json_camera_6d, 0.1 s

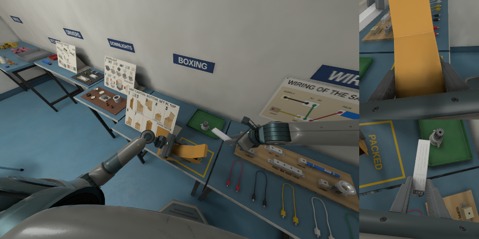R 276 113 655, -21 25 94, 78 -54 32, 29. L 56 204 687, 87 44 22, -26 78 -56, 71. Base. Camera 753, 0 -65 -76
{"right": {"position": [0.276, 0.113, 0.655], "rotation": [-0.587, -0.806, 0.081, 0.781, -0.536, 0.321], "gripper": 0.029}, "left": {"position": [0.056, 0.204, 0.687], "rotation": [0.422, -0.435, -0.796, -0.256, 0.784, -0.565], "gripper": 0.071}, "base": [0.000, 0.000, 0.000]}

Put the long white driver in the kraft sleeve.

{"right": {"position": [0.276, 0.146, 0.615], "rotation": [-0.784, -0.621, 0.002, 0.553, -0.697, 0.456], "gripper": 0.000}, "left": {"position": [0.057, 0.204, 0.687], "rotation": [0.424, -0.434, -0.795, -0.256, 0.784, -0.565], "gripper": 0.062}, "base": [0.000, 0.000, 0.000]}
